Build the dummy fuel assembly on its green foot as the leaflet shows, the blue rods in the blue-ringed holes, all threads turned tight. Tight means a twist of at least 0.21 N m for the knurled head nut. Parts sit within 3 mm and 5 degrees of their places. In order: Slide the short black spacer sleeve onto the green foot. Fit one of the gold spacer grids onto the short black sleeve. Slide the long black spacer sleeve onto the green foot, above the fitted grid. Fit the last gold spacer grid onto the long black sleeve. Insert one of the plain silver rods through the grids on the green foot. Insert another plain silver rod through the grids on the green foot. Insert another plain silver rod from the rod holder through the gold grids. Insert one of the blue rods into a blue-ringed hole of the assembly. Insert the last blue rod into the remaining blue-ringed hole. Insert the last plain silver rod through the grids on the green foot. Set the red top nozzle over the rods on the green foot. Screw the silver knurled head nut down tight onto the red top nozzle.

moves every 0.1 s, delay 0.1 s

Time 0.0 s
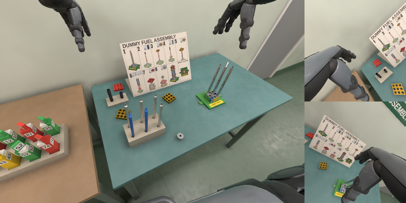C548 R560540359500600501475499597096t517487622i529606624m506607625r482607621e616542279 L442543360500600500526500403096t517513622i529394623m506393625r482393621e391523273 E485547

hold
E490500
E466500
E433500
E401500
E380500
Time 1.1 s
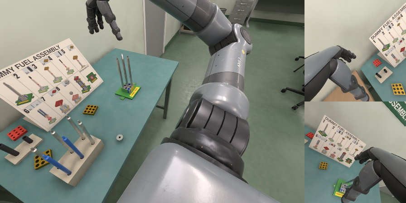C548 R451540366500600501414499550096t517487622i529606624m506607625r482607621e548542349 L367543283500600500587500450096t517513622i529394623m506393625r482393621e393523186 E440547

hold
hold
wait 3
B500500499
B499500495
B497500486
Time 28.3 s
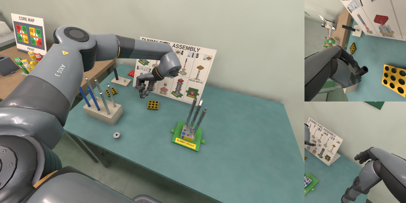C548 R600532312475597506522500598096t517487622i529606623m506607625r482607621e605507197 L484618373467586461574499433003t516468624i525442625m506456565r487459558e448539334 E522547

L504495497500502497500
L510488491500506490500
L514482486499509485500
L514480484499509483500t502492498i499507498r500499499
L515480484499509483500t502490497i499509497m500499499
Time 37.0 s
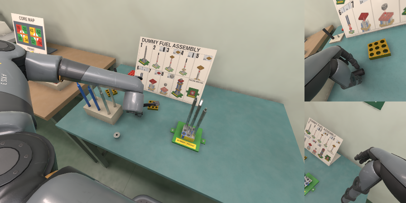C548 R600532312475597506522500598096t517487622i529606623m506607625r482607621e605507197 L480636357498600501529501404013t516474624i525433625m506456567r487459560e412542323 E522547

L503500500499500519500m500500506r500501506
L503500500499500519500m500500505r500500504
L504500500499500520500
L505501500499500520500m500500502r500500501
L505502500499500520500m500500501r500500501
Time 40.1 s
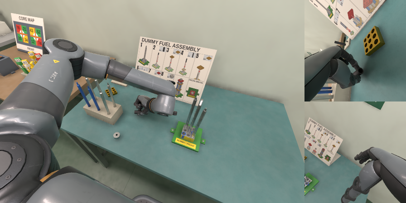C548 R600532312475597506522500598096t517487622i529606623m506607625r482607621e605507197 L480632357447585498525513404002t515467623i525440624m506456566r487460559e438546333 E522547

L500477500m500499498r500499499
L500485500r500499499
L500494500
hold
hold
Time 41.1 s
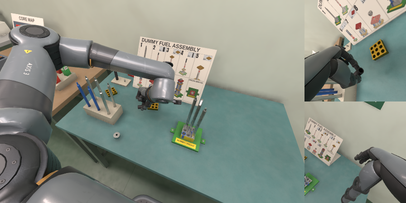C548 R600532312475597506522500598096t517487622i529606623m506607625r482607621e605507198 L488615353466594495518501402004t516468623i525440624m506455564r487458557e427536330 E522547

L517476491494506484500t502494498i500506498
L517476490494506484500t502492498i499507498
L517476490494506484500t502493498
L518476490494506483500
L518476490494506484500t502492498i499509497
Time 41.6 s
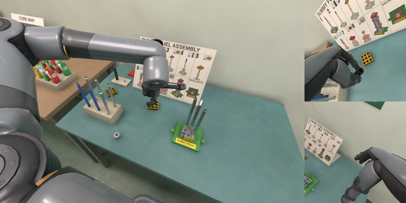C548 R600532312475597506522500598096t517487622i529606623m506607625r482607621e605507197 L499602347494599487505487401004t516468623i525440625m506455564r486457557e416531323 E522547

L517476491494506484500t502490497i499510496
L517477491494506484500t502489497i499511496
L517477490494506484500t503487496i499513495
L518477490494506483500t503485496i499514495r500500499
L518477491494506483500t503487496i499512495
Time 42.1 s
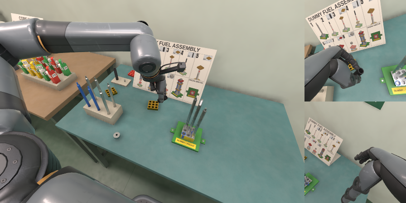C548 R600532312475597506522500598096t517487622i529606623m506607625r482607621e605507197 L510589342522594475488477403003t515468623i525441624m506455564r486457557e408530318 E522547

L517478491494506484500t503486496i499514495
L518477491494506484500t504486496
L518478491494506484500
L519478490494506483500i499514494
L519479490494506483500
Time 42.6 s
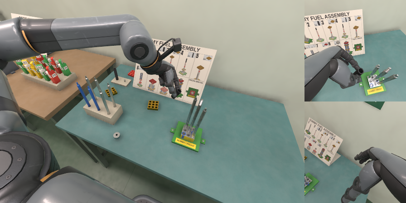C548 R600532312475597506522500598096t517487622i529606623m506607625r482607621e605507197 L520577336545581462470473408003t515468623i525441625m506455564r486457556e404531315 E522547

L519480490494506484500
L520482490494506484500e499505501
L521484489494506483500e502507503
L522488489494506483500e502511505
L520498490495505486500e505517508
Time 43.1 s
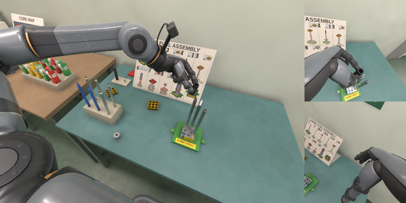C548 R600532312475597506522500598096t517487622i529606623m506607625r482607621e605507197 L532567330561560448452476416003t515468623i525441624m506455564r486457556e404535316 E522547

L517507491496504489500e505517508
L510507495498502493500
L504503498t504491498i499509497
Lt504495499i500505498
Lr500500501
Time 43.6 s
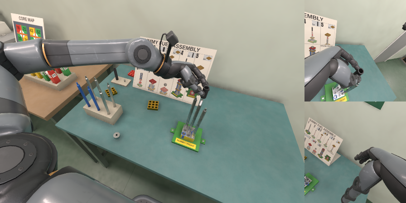C548 R600532312475597506522500598096t517487622i529606623m506607625r482607621e605507197 L537569327565552444447478418004t516468623i525441624m506455564r486457556e405540318 E522547

Lt502494498
L501503500498500503500
L501505499497501506500
L501507499
L501509499
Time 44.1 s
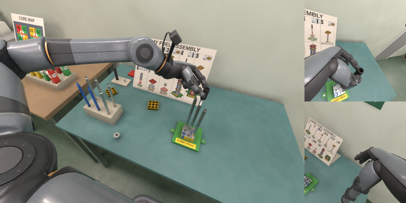C548 R600532312475597506522500598096t517487622i529606623m506607625r482607621e605507197 L537570327562553442447473419005t517469623i525440624m506455564r486457557e407539319 E522547

L500513500
L500517500
L500519500
L500521500
L500531500
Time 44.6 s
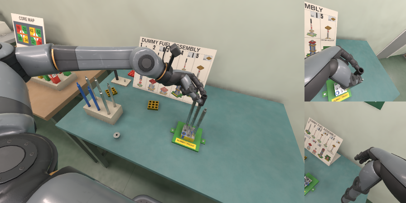C548 R600532312475597506522500598096t517487622i529606623m506607625r482607621e605507197 L537580327562553442447473419004t517469623i525440624m506455564r486457557e407543320 E522547

L500542500
L500547500
L500548500t501492498i499507498e504520503
L500547500t501490498i499509497e506520503
L500547499t502489497i499510496e506523502
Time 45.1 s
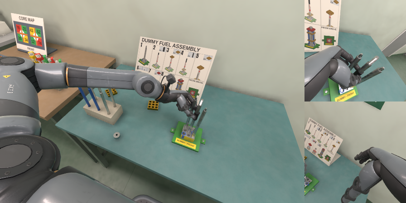C548 R600532312475597506522500598096t517487622i529606623m506607625r482607621e605507197 L537604327561553442447473420004t515469623i525441624m506455564r486457557e409554322 E522547

L500547500t503488497i499512496e507526501
L500545500t504486496i499513495r500500499
L500533500
L500520500t503488497i499511496
L500508500t504486496i499513495
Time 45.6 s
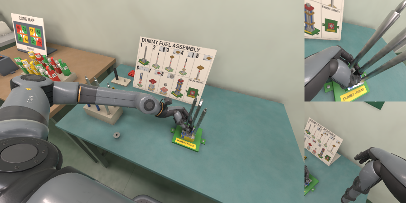C548 R600532312475597506522500598096t517487622i529606623m506607625r482607621e605507197 L537624327561553442447473420003t515468623i525441624m506455564r486457556e412566321 E522547

Lt503491498i499508497
L500501500t503493499i499507498
Lt503494499i500505498
Li500506498
Lt502491497i499508497
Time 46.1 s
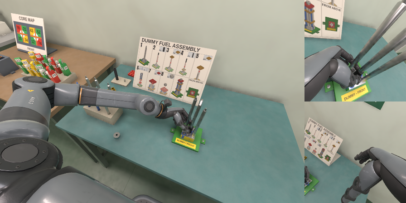C548 R600532312475597506522500598096t517487622i529606623m506607625r482607621e605507197 L537624327561553442447473419004t516469624i525441624m506455564r486457556e412567321 E522547

Lt502489497i499509497
Lt502488496i499511496
Lt502489497i499510496
L500500500t501496499i500504499
L500499500t500501500i500499500
Lt500502500i500499500
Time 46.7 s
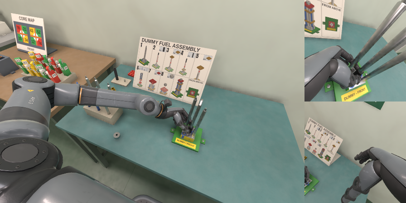C548 R600532312475597506522500598096t517487622i529606623m506607625r482607621e605507197 L537624327561553442447473419004t515469623i525441624m506455564r486457556e412566321 E522547

L500498500t500502500i500498500
L500488500t500502500i500498500
L500475500t501504500i501495500m500500501r500500501
L497467504t501510500i501489500m500501505r500501505
L493465511t501514500i501484500m500502507
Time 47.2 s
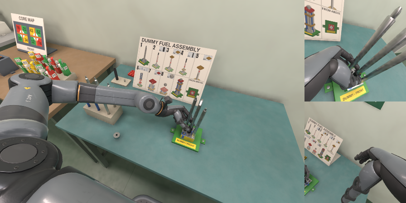C548 R600532312475597506522500598096t517487622i529606623m506607625r482607621e605507197 L537619327561554442447473419009t515472623i525437624m506455564r486457556e411563321 E522547

L489467518t501517501i502482501m500501508r500501505
L486469524t501518500i502482500m500500506r500501505
L483476526500497501500t501519500i502482500r500501505
L482484525500492502500t500518499i502482500m500500502r500501504
L484494518500488503500t500514499i501489501
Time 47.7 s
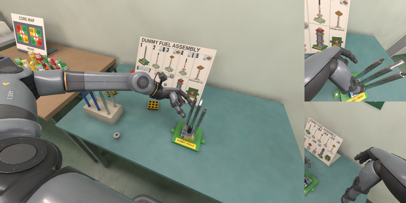C548 R600532312475597506522500598096t517487622i529606623m506607625r482607621e605507197 L530602339563554444451473418050t517499624i528408625m506456574r487459565e404554318 E522547

L487501511500484504500i501493500e494472495
L489505506499482505500e497470497
L489505505499482505500e501474498
L490506505500482505500e501480499
L490507506500482505500e502488500
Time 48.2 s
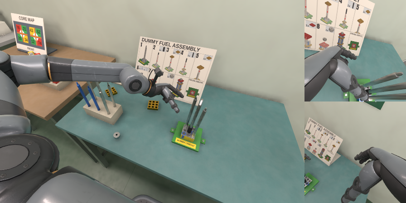C548 R600532312475597506522500598096t517487622i529606623m506607625r482607621e605507197 L524602344572559462476469408066t517510623i529398625m506456574r487460566e402542316 E522547

L490506507500482506500
L490506507500482506500
L490506506500481505500
L491506505500481505500
L491505505500482505500
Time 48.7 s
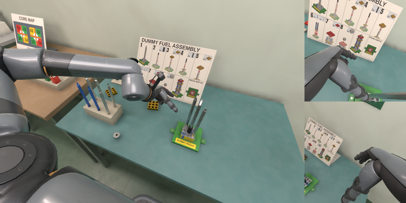C548 R600532312475597506522500598096t517487622i529606623m506607625r482607621e605507197 L518607349574566490514469406066t517510623i529397625m506456574r487460566e404540317 E522547

L491506505500482505500
L491506506500482505500
L492506506499482505500
L492506505499482505500
L492506505500482505500
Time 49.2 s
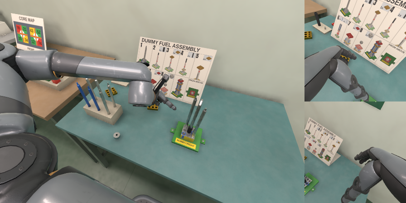C548 R600532312475597506522500598096t517487622i529606623m506607625r482607621e605507197 L513610353567573513547471417066t517510623i529397625m506456574r487460566e410543322 E522547

L492506506500482505500e518504512
L492506506500482505500
L492506505500482505500
L492506505500482505500
L492507506500482505500
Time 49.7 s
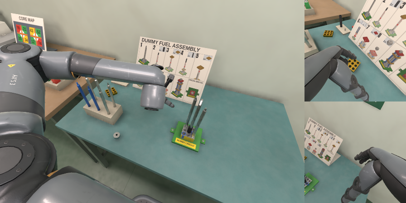C548 R600532312475597506522500598096t517487622i529606623m506607625r482607621e605507197 L508613356553578534574477437066t517510623i529397625m506456574r487460566e419547328 E522547

L492507507500482505500
L492507507499482505500
L492507506499482505500
L493507506500482505500
L493507507500482505500
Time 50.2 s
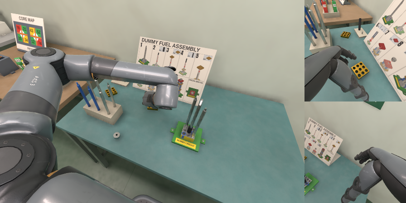C548 R600532312475597506522500598096t517487622i529606623m506607625r482607621e605507197 L503617360531582547593484466066t517510623i529397625m506456574r487460566e430552332 E522547

L493508507500482505500e522506505
L493511507500483505500e522501505
L494518509500486504500e523499504
L496524511500490503500e521497504
L498519507500494502500e515500502
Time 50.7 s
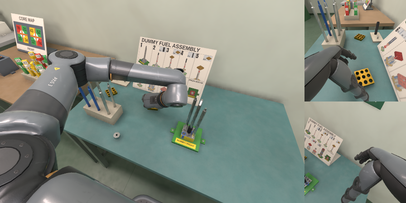C548 R600532312475597506522500598096t517487622i529606623m506607625r482607621e605508197 L498624365509584554600493495066t517510623i529397625m506456574r487460566e441553334 E522547

Le505499501
L500500500
hold
hold
hold
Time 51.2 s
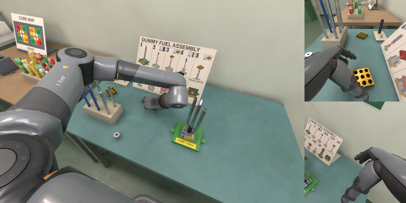C548 R600532312475597506522500598096t517487622i529606623m506607625r482607621e605507198 L498627366506584554600494499066t517510623i529397625m506456574r487460566e443552334 E522547

L500509503t500493501i500506501
L501517506t500487501i499511501
L501519507t500486500i499512500
L501516506t500490499i499509499
L500512504t500490499i499509499
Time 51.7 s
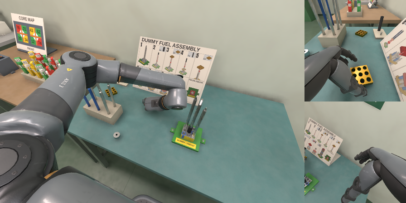C548 R600532312475597506522500598096t517487622i529606623m506607625r482607621e605507197 L499633369506584554600494499047t517497624i528410625m506456574r487460566e445556334 E522547

L500507502t500492500i499511500
L500503501t500492500i499511500
Li500505500
Lt500495500i500504500
Lt500489500i499510499m500500497r500500497
Lt501484499i499515498
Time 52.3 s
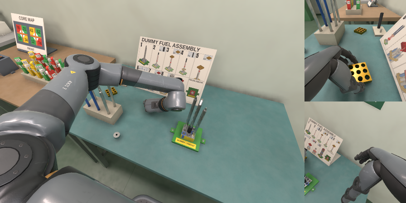C548 R600532312475597506522500598096t517487622i529606623m506607625r482607621e605507197 L499636370506584554600494499034t517488623i527419625m506456574r487460566e446557334 E522547

L500497500m500500497r500500497
L499483500t501484498i499517498m500500497r500500497
L498467498m500500497r500500497
L493458490500501500500t503484498m500500497r500500497
L485455481500502500500e481466498
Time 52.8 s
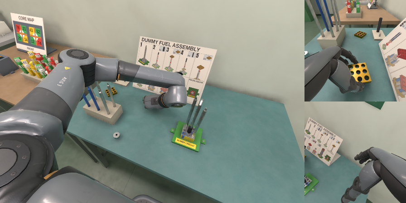C548 R600532312475597506522500598096t517487622i529606623m506607625r482607621e605507197 L497625368507584554600494498033t515487623i527419625m506456569r487460561e442551334 E522547

L481456476500502500500t504484498m500500497r500499497e482454495
L480457474500503500500e482450491
L479459474500503500500e478457487
L478458474500502501500m500499498r500499498e476460484
L478458474500502501500e475468482
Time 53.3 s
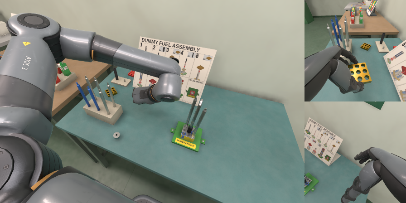C548 R600532312475597506522500598096t517487622i529606623m506607625r482607621e605507197 L487602355510584554599493493033t516487623i527419625m506456566r487458558e430527328 E522547

L479458474500502501500e473471480
L480458474500503500500e473472476
L482457473500503500500e473475474
L489458472499503501500e481476476
L499459472499504501500e493474479
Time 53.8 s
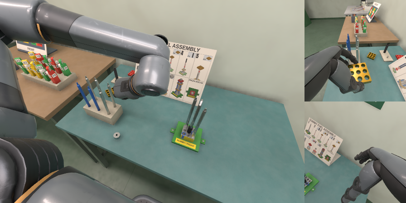C548 R600532312475597506522500598096t517487622i529606623m506607625r482607621e605507197 L478580340513584553599493487033t516487623i527419625m506455564r486458556e416513316 E522547

L518466474500504500500e516468488
L535476478500504500500e538463495
L547486484500503501500e554461496
L552494489500503501500e559469497
L553498491500503500500e558481500
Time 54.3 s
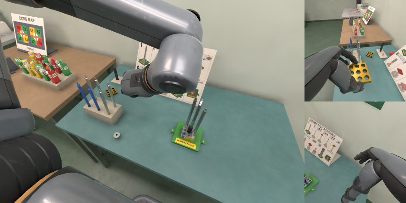C548 R600532312475597506522500598096t517487622i529606623m506607625r482607621e605507197 L495569330516584552598494480033t516487623i527419625m506455564r486458556e436496312 E522547

L552499492500503499500e554491502
L551499492500504499500e551498501
L552499492500504499500e549501499
L553500491500503499500e549498491
L551501492500503500500t504484498i498517497m500500499r500499500e547497484
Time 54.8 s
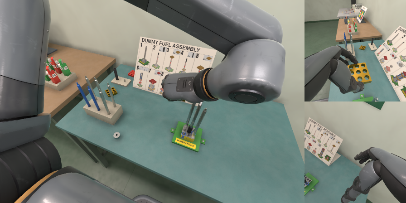C548 R600532312475597506522500598096t517487622i529606623m506607625r482607621e605507197 L524569325518584551597494475033t516487623i527419625m506455564r486458556e464493311 E522547

L543505493500503500500e539501487
L531509495500503499500
L516507498
hold
L500499500
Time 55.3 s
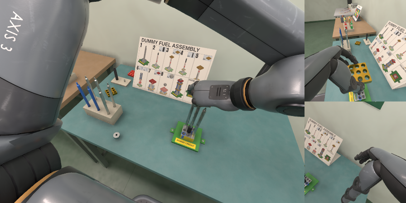C548 R600532312475597506522500598096t517487622i529606623m506607625r482607621e605507197 L538572323520584550596494472034t517488623i527420625m506455564r486457556e477495307 E522547

hold
hold
L500500501500500499500
L500500502501499498500
L500503502
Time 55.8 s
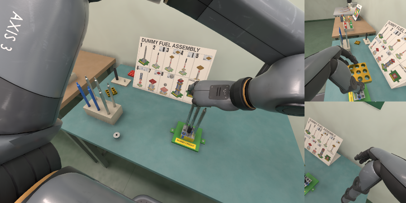C548 R600532312475597506522500598096t517487622i529606623m506607625r482607621e605507197 L538572323521584551596492472034t517488623i527420625m506455564r486457556e477495307 E522547

L500507500
L500513500
L500517500
L500518500
L499520499
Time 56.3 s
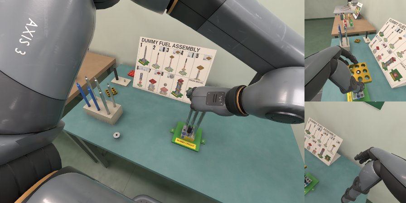C548 R600532312475597506522500598096t517487622i529606623m506607625r482607621e605507197 L538579324521583551596492472034t517488623i527420625m506455564r486457556e480498309 E522547

L499530499
L500541500
L500547500
L500547500
L499547500e519524503
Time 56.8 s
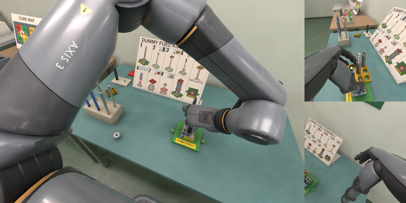C548 R600532312475597506522500598096t517487622i529606623m506607625r482607621e605507197 L538601324521583551596493472034t517488623i527420625m506455564r486457556e488509312 E522547

L499544500
L500532499
L500519499
L500508500
hold
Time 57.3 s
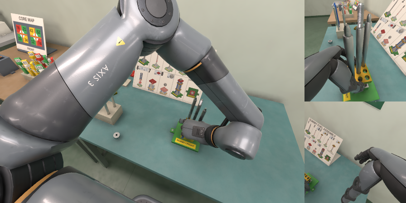C548 R600532312475597506522500598096t517487622i529606623m506607625r482607621e605507197 L538616324521583551596492472034t517488623i527420625m506455564r486457556e494517312 E522547

L499501500
hold
Lt502487499i499512499
Lt501496500i500504500
L499500500t500501500i500499500
Lt500501500i500499500
L499499499t500501500i500498500
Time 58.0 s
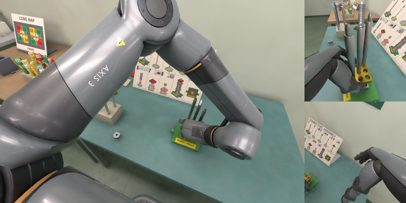C548 R600532312475597506522500598096t517487622i529606623m506607625r482607621e605507197 L538616324522583551596492472036t518490624i527419625m506455564r486457556e495517313 E522547

L496497490t500502500i500498500
L491494479t500505500i501495500m500500502r500501502
L489492472m500501506r500501505
L487490473t499502500m500500506r500501505
L479485487501500500500m500500506r500501505
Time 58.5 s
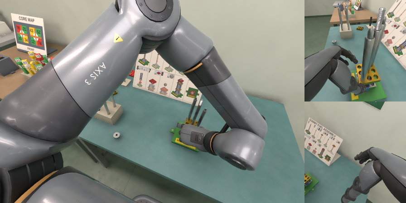C548 R600532312475597506522500598096t517487622i529606623m506607625r482607621e605507197 L534613315522583551596492472043t517495624i527414625m506456567r487458560e494514311 E522547

L471479504502499499500m500500506r500501505
L466475519502499498500r500501504
L465474529502499499500r500501503
L465474532503498499500m500500501e455475504
L466474532503498499500
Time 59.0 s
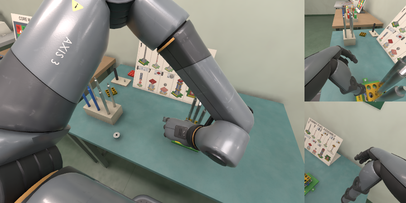C548 R600532312475597506522500598096t517487622i529606623m506607625r482607621e605507197 L518601321523581554596491473043t517495624i527413625m506456574r487460566e475501314 E522547

L466473532503499499500
L465474532503499499500
L465474532503498499500
L466474532503498499500
L467474532503498499500e449494487
